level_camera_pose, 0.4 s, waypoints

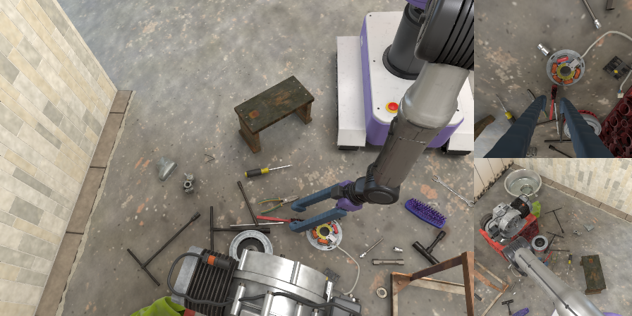R 72 1176 382, -48 87 9, -17 0 -98, 45. Camera 1247, -11 87 47, 99 13 0
R518794346452587509483500402045

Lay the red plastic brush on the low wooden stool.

R516804346452587508483500401045
